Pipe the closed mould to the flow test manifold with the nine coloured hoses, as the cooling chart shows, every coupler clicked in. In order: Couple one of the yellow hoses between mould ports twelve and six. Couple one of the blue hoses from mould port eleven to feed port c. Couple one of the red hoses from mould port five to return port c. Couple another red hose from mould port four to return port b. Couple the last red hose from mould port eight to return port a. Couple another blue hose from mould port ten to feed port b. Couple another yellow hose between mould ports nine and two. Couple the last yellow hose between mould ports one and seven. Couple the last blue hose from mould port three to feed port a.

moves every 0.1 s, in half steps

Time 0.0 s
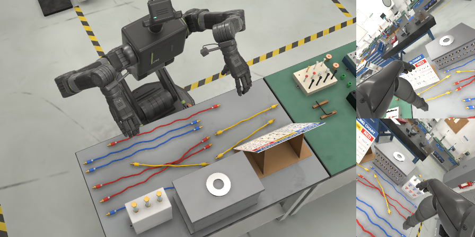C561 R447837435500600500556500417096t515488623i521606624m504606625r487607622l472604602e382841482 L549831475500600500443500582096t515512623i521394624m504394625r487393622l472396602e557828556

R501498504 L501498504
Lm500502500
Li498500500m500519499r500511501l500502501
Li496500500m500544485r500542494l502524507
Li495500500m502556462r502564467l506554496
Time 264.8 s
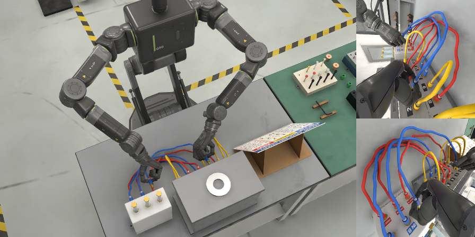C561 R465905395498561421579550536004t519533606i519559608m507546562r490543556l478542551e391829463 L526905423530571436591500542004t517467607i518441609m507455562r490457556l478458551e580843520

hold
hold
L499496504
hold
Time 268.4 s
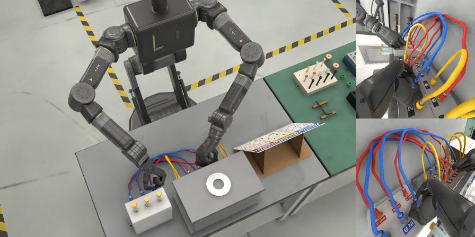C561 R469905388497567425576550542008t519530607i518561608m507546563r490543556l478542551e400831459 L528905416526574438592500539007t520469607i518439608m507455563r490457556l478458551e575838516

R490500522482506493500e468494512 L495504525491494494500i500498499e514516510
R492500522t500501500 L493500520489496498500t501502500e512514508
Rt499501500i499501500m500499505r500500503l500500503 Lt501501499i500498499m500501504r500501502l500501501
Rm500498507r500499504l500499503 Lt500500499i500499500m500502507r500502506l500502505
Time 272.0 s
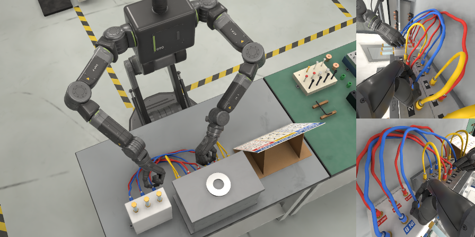C561 R468905390498561421579550536000t518535606i519555608m506544566r490541558l478541553e396831461 L528905417530571436591500542000t519464606i519445608m507456565r490458558l478460553e576840517

R501494506t499491502i498512500m500500506r500499505l501498507 L499496506t499509502i499487500m500501506r500501506l500501504
R505484517i498510500m500500503r500500503 L496484513t499509502i499489500m500500503l500501503
R507466529t500496499i500504500m500500502r500500502l501499503e493476505 L494468521t499504500i499496500m500500504r500500502l500500502
R501450540504500491500i500501500m500500504 L490452534r500500502
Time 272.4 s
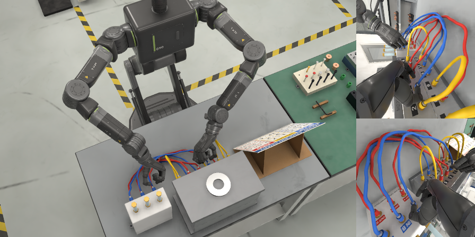C561 R469901393498561421579550536012t517527607i517566608m506543571r490540564l479539559e395829462 L527901419530571436591500542013t517473608i517433608m507457572r490459564l478461557e577839518

R490438545510500480500t500500499r500500502l500500501 L492440546t500499498r500500502l501500502
R469438542515500471500r500500502 L494436556t500499499
R456440537516500465500 L497436560r500501501l501500502
R445448531516500465500 L501444559r500501501l500500501
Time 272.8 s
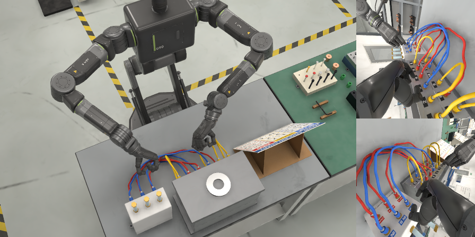C561 R463889401511568427587529540013t517527607i517566608m506544574r490540566l478539559e381828469 L525889430530570436591500542012t517472606i517434608m507457574r490459565l479461559e584833524

R442450525516500465500 L504450554
R445454520516500466500 L507458548
R450460517515500469500 L506464542
R460466516510500478500 L505470536
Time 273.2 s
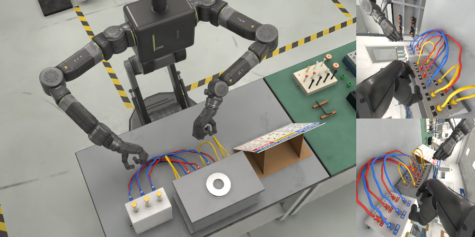C561 R453881405527571434591505542013t517527607i517566608m506544574r490540566l478539559e368833479 L526881439530571436591500542012t517472606i517434608m507457574r490460566l479461560e590828530

R468472514506500487500 L504476530e507476513
R481484510503500493500 L504484520e506482511
R493492505
hold
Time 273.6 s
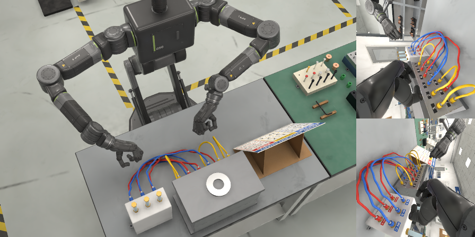C561 R449879406530570436591500542013t517527607i517566608m506544574r490540566l478539559e365835483 L526879442530571436591500542012t517472606i517434608m507457574r490460566l479461560e591825533

hold
hold
hold
hold
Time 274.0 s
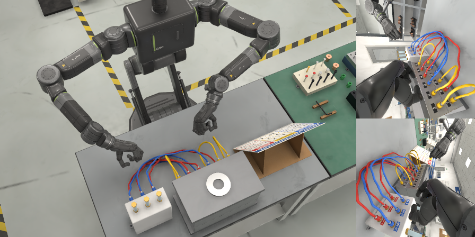C561 R449879406530571436591500542013t517527607i517566608m506544574r490540566l478539559e365835483 L526878442530571436591500542012t517472606i517434608m507457574r490460566l479461560e591825533

hold
hold
hold
hold
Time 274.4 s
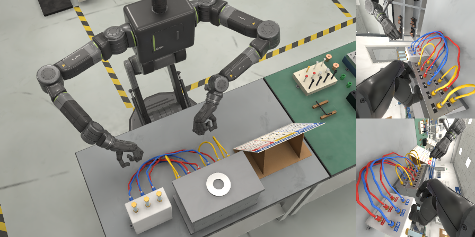C561 R449879406530571436591500542013t517527607i517566608m506544574r490540566l478539559e365835483 L526878442530571436591500542012t517472606i517434608m507457574r490460566l479461560e591825533

done
